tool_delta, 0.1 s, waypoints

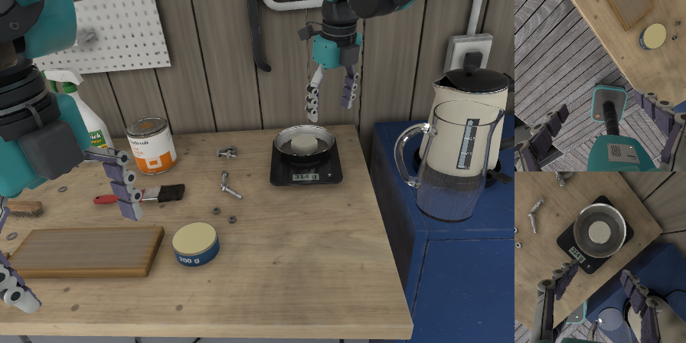R 121 357 742, -7 99 13, 86 0 51, 81. L -202 262 260, 1 100 0, 49 0 87, 116. Camera 527, -6 56 82, 99 11 0

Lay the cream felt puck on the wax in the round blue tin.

R546485544500499498500 L500501500500500501500
